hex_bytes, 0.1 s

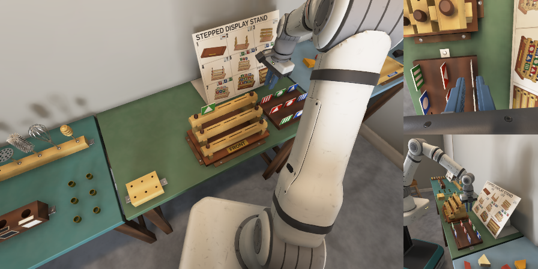R 270 539 597, -1 100 0, -47 0 88, 16. Camera 673, 0 83 55, 100 0 0

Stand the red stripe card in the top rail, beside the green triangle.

7BE8018ED800800800D9E
